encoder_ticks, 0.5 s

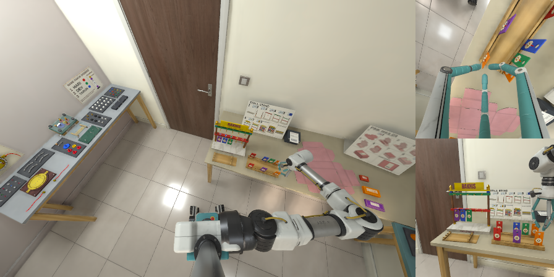R joints 60 93 -85 107 82 -64 38, 386 -604 128, 3 -1 -100, 93 -36 4, 21, tips 0 -17 200, 14 9 200, -15 9 199. Torso joints 464. Base. Camera 45 -15 1195, 53 -1 -85, -3 -100 -1
2735,3101,1081,3266,2978,1316,2475,21,0,-17,200,14,9,200,-15,9,199,464,0,0,2048

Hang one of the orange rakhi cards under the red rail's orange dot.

2731,3096,1077,3258,2978,1324,2472,21,0,-17,200,14,9,200,-15,9,199,464,0,0,2048
